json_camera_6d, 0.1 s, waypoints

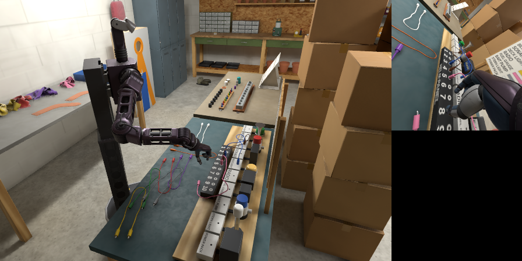R 40 146 1165, 16 90 40, 77 -37 53, 18, tips 13 18 105, 13 61 105, 5 36 62, -8 34 55, -18 32 50. Base. Camera 838, -2 -87 -50
{"arm": {"position": [0.040, 0.146, 1.165], "rotation": [-0.623, -0.219, 0.751, 0.766, -0.367, 0.528], "gripper": 0.018, "thumb": [0.013, 0.018, 0.105], "index": [0.013, 0.061, 0.105], "middle": [0.005, 0.036, 0.062], "ring": [-0.008, 0.034, 0.055], "little": [-0.018, 0.032, 0.050]}, "base": [0.000, 0.000, 0.000]}

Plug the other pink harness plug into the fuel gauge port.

{"arm": {"position": [0.036, 0.150, 1.161], "rotation": [-0.564, -0.300, 0.769, 0.817, -0.335, 0.469], "gripper": 0.017, "thumb": [0.013, 0.019, 0.104], "index": [0.012, 0.061, 0.105], "middle": [0.005, 0.036, 0.062], "ring": [-0.009, 0.034, 0.054], "little": [-0.017, 0.033, 0.050]}, "base": [0.000, 0.000, 0.000]}
